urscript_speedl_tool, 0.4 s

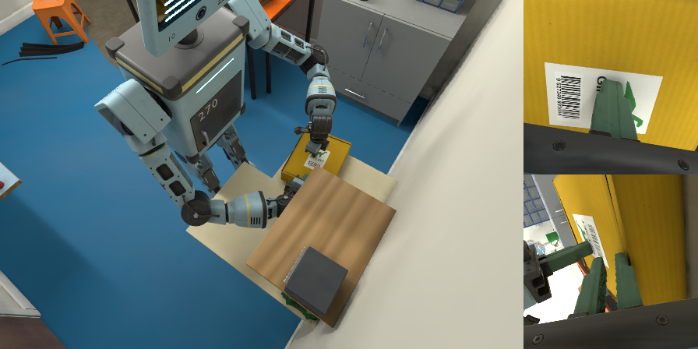R 142 1089 547, 44 45 77, -23 89 -39, 11. L 189 1095 666, 0 100 -1, 56 1 83, 0. Base. Camera 1936, -3 89 46, 100 3 0

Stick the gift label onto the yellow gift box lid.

speedl(in_tool([0.000, 0.000, 0.000, 0.00, 0.00, 0.00]), a=5) # right
rq_move(227) # right
speedl(in_tool([-0.001, -0.114, 0.002, 0.00, 0.00, 0.00]), a=5) # left
rq_move(255) # left
set_base([0.000, 0.000, 0.000])
